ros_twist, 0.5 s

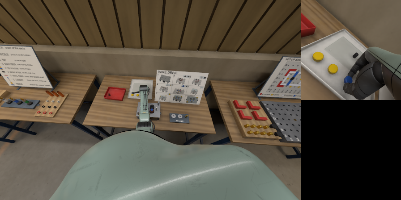R 710 -245 28, 0 1 -100, 92 -39 0, 7, tips 20 38 148, 22 75 150, 8 53 76, -14 52 67. Base. Head -26 56. Camera 94 -31 887, 50 -25 -83, -44 -90 0

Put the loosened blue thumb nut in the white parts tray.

twist: {linear: {x: -0.001, y: -0.001, z: -0.008}, angular: {x: 0.00, y: 0.00, z: 0.00}}
gripper: {position: 0.000}
thumb: {thumb_x: -0.001, thumb_y: -0.016, thumb_z: 0.006}
index: {index_x: -0.002, index_y: 0.016, index_z: 0.007}
middle: {middle_x: 0.000, middle_y: 0.000, middle_z: 0.000}
ring: {ring_x: 0.000, ring_y: 0.000, ring_z: 0.000}
cmd_vel: {linear: {x: 0.000, y: 0.000}, angular: {z: 0.000}}
head: {pan: 0.00, tilt: 0.00}
